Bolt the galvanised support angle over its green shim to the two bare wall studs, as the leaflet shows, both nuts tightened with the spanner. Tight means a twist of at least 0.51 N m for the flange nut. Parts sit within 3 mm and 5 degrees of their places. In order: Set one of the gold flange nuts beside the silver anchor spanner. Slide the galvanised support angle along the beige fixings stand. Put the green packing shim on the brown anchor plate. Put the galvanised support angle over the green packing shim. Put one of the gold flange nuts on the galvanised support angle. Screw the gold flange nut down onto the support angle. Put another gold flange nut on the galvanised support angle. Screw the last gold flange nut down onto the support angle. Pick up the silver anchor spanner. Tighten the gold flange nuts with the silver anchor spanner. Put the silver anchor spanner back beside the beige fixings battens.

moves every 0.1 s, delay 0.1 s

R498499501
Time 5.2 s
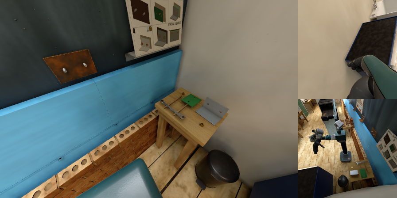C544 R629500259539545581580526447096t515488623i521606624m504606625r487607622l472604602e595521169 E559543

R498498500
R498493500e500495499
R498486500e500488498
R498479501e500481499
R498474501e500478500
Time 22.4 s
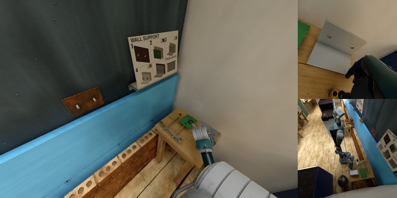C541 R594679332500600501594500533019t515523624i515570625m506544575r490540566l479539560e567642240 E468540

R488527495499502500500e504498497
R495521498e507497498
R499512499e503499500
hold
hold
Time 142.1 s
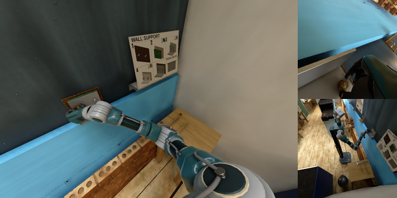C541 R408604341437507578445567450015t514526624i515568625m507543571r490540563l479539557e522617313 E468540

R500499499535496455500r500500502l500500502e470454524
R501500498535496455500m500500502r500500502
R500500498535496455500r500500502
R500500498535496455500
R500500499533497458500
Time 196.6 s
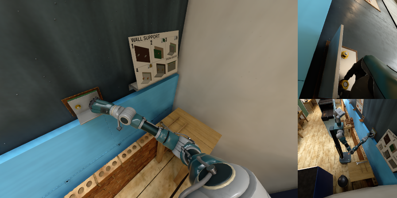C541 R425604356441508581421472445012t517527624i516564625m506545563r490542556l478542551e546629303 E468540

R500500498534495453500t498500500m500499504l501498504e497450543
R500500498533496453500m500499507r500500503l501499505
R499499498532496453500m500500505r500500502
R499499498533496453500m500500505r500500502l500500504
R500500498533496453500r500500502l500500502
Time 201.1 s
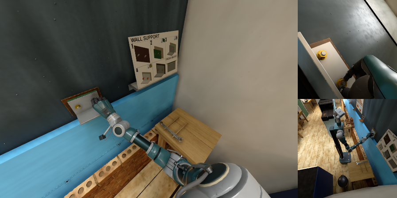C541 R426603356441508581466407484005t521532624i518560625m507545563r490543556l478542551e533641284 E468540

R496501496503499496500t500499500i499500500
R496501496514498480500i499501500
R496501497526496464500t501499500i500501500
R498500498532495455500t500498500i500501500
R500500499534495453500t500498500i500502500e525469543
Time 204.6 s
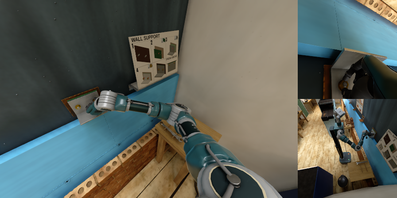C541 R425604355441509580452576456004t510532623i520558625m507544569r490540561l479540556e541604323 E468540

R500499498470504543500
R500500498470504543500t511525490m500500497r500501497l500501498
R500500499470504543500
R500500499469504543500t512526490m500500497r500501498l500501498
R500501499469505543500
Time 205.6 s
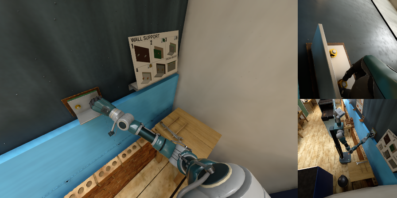C541 R425603356440508580452417473006t516531624i519558625m507545563r490542556l478542551e536639288 E468540

R498503498492502510500
hold
hold
Rt505520493i500480492
R497502497503500496500t501507498i499493498
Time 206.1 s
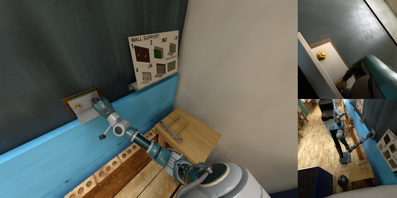C541 R426603357441508580466407484006t518531624i519559625m507545563r490543556l478542551e534641285 E468540

R496502497514499481500t499499500i501500500
R496501497526497464500t499498500i501501500
R497501498532495454500t499498500i501501500
R499501498533495453500t500498500i501501500
R499500498534495453500t499495500i501504500m500500502r500499502l500499501e520463545
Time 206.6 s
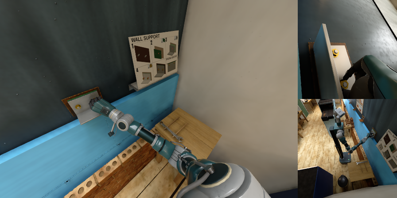C541 R425604356441508580430445454010t518528624i519562626m507545563r490543556l478542551e544632299 E468540

R499500498534495453500t498496500i499505500m500499506r500497503l500500503
R499499498534495453500t498498500i497505499r500498506l500499504
R500499498534496453500i497502500m500500506r500499504l501498506e497452541
R500499498533496453500t499501500i497500500m500500506r500500503
R499500497533495454500r500500502l500500502
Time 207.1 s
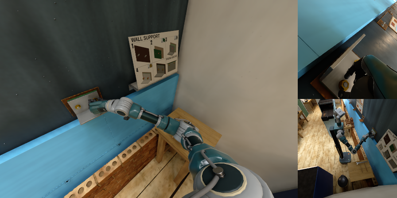C541 R425604356441507581429542444016t516525624i516568626m507544570r490540561l478540557e544610319 E468540

R500500499533495454500r500500502l500500502
R500500499532496453500m499500501r500500502
R500499499532497453500r500500502
R500500498533497454500r500500502e460469509
R500500498533496454500m500500501r500500502
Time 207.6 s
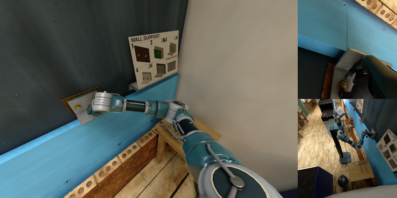C541 R426604356441508580495599487015t515525624i515567626m506544574r490540564l478540559e528590329 E468540

R500500497531496457500l501499500
R499499498520498472500
R499500498508500488500
hold
hold
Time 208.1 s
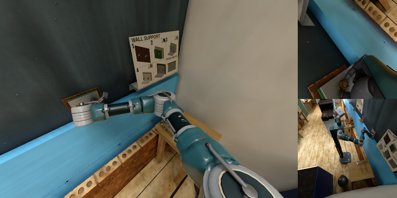C541 R426604356441508580543587523015t515525624i515567626m506543574r490540566l479539559e519583329 E468540

hold
hold
R499500498497500503500t500505500i501494500
R499500498495500506500
Rt500505500i501493500
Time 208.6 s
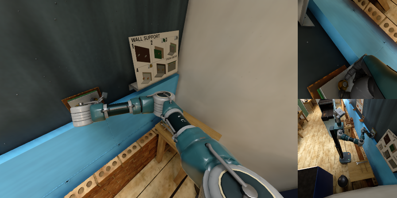C541 R426604356441509580541589520011t515528625i516565626m506543574r490540566l479539559e519584329 E468540

R500500498499500502500t499500500i500493500
R499500498500500501500i500494500
R499499498498501504500t501507498i501494498
R499499498487502518500t502518495i503486494m500500497r500500498l500501498
R499499498475503534500t503526491i504477489r500500497l500500497
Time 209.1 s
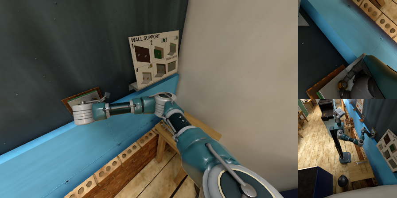C541 R426605356441508580534593516007t515529624i516560626m506544574r490540566l479539559e522586329 E468540

R500499498468504543500t503526490i504475488m500500497l501500497
R500499498467504545500m500500497r500500497l501500497
R499499498467504545500t506525491m500500497r500500497
R499499497467504546500t507525491i504476489m500500497l500500498
R499499497468504546500m500500497r500500497l500500498
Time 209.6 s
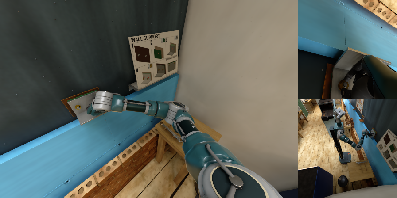C541 R425604356441509580469589467005t512531624i516558625m506544570r491540562l479539555e536598326 E468540

R500499498468504546500e525544472
R500499498468504545500t506527490i504477490m500500497r500501497l500501498
R500500499467504545500
R500500499467505546500t507527490m500500497r499501498
R500500499467505546500
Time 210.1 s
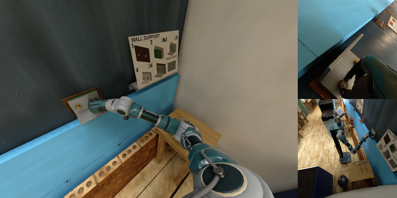C541 R425603355440510579420501440006t513530624i516558625m506544565r491541558l479540552e547623308 E468540

R500501499468506545500m500501498r499501499l500501499
R500501499468506545500
R499502499467506545500e473529458
R499502499469505543500r500502499l500501499
R499503499480504528500
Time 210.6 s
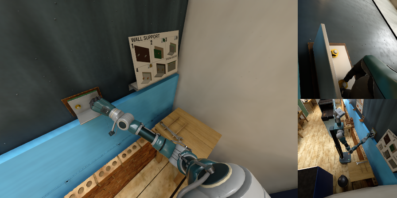C541 R425603356440509580451417472006t515530625i516558625m506545563r490541557l478541551e537639289 E468540

R499503499492502511500
hold
R498502498
Rt501520493i503481493
Rt500507498i501494498
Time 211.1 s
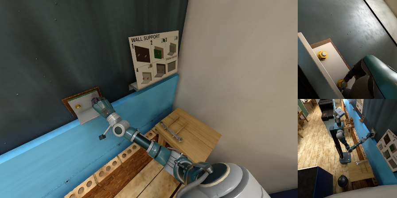C541 R426603357441508580466407484006t517531625i516559625m506545563r490543556l478542551e535640287 E468540

R497502498502500496500t500499500i500501500
R497502498513498481500t500498500i500501500
R497501498526496464500t500498500i500501500
R499500498533496455500t500497500i500501499
R499500498534496453500t500495500i500504499m500500502r500499501l500499501
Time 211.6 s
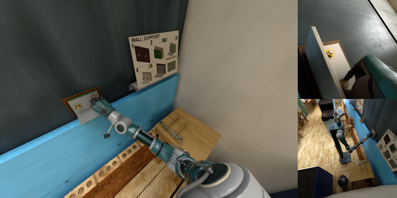C541 R425604356441508580440429463011t517528625i515563626m506545563r490543556l478542551e541635295 E468540

R498500498534495452500t499495500i500505499m500501504r500499502
R499499498534495452500t499498500m500500505r500498506l501498505e514456548
R500500498534495453500t499501500i500502500m500499507r500499504l501499504
R500500497533495453500l501499506
R500499498533496453500m500499504r500498503e487453537
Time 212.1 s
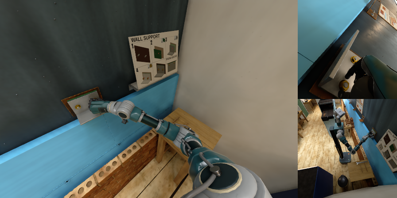C541 R425604356441508580421513441017t516525625i515569625m506545569r490541561l479540555e546620311 E468540

R500499498533496454500m500500503r500498503l500499504
R499500498533495454500r500499503l500500502
R500499499533496453500r500500502l500500501
R500500499533496453500
R500500498533496454500m500500501r500501501
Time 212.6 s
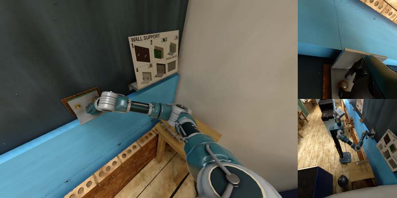C541 R425604356441507580479595476015t516526625i515568625m507544574r490539565l478539559e532594328 E468540

R500500498533497454500r500501501
R500499498531497457500
R499499498520498472500
R499500498507500488500
hold
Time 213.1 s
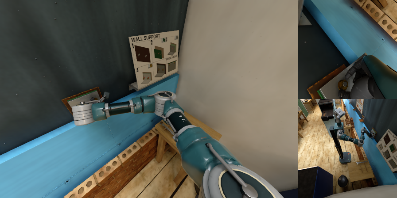C541 R426604356440508580542588523015t516526625i515568625m507544574r490540566l478539559e519582330 E468540

hold
R499500498500500501500
R499500498
R499500498497500504500t500505500i500496500
R500500498492501511500
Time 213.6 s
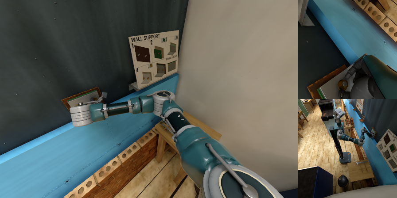C541 R426604356441508580542588522015t516526625i515568625m507544574r490540566l478539559e518582329 E468540

R500499498491501513500t500505500i500496500
R500499499494501508500t499500500i500496500
Ri500496500
Ri500496500
Ri500496500
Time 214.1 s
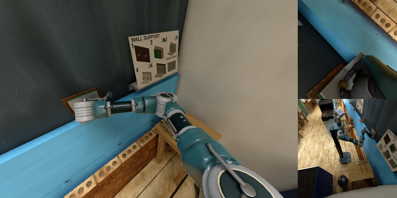C541 R425604356441508580530595512009t515529625i516562625m507544574r490540566l478539559e521585329 E468540

Rt501506499i501496499
R500499498493501509500t501509498i501494498m500500498r500500499l501500499
R499499498481502526500t501512497i501492497m500500497r500500497l501500498
R499500498472503539500i501490497l500500497
R500500498469504543500t501512497i501490497m500500497r500500497e536535491
